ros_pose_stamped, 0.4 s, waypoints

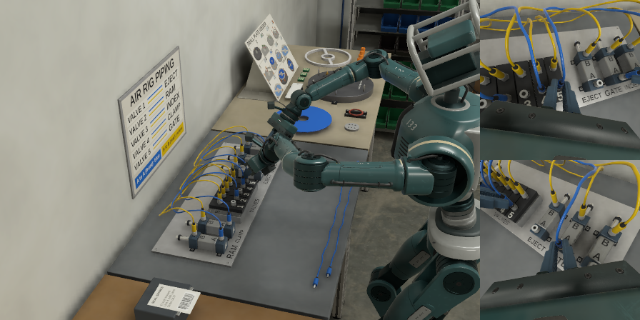R 596 -207 86, 48 46 -75, 70 -72 1, 12. L 613 -26 88, 59 -28 -76, -43 -90 0, 12. Base. Camera 146 1530 1129, 26 -81 -52, -96 -29 -2
right_pose: {position: {x: 0.5958, y: -0.2068, z: 0.0863}, orientation: {x: -0.866, y: -0.353, z: -0.329, w: 0.129}}
right_gripper: {position: 0.0115}
left_pose: {position: {x: 0.6128, y: -0.0265, z: 0.0884}, orientation: {x: 0.914, y: -0.208, z: 0.341, w: 0.075}}
left_gripper: {position: 0.0115}
base: {forward: 0.0000, left: 0.0000, turn_left: 0.000}

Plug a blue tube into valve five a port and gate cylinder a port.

right_pose: {position: {x: 0.5949, y: -0.2067, z: 0.0625}, orientation: {x: -0.870, y: -0.351, z: -0.320, w: 0.131}}
right_gripper: {position: 0.0004}
left_pose: {position: {x: 0.6118, y: -0.0267, z: 0.0649}, orientation: {x: 0.918, y: -0.209, z: 0.329, w: 0.073}}
left_gripper: {position: 0.0005}
base: {forward: -0.0006, left: 0.0002, turn_left: 0.000}
